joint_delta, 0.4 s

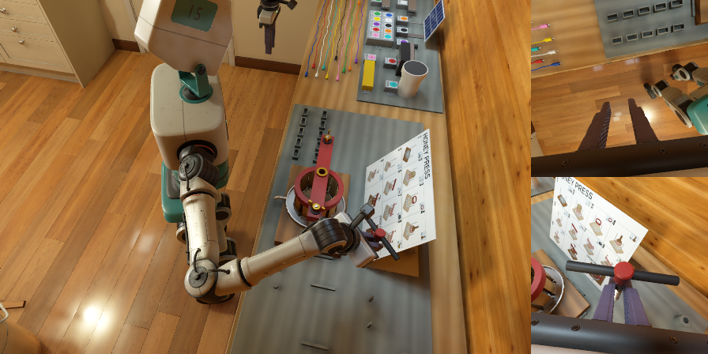R joints 122 94 -98 100 -82 72 -9, 493 -497 282, 65 17 -74, 27 -96 1, 15. L joints 133 69 -100 107 -66 115 16, 361 361 318, 0 1 -100, -43 -90 -1, 34. Torso joints 394. Base. Camera 131 -867 1178, 10 58 -81, 99 -17 0

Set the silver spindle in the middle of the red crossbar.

R511464547573582548495486 L500500500500500500500500
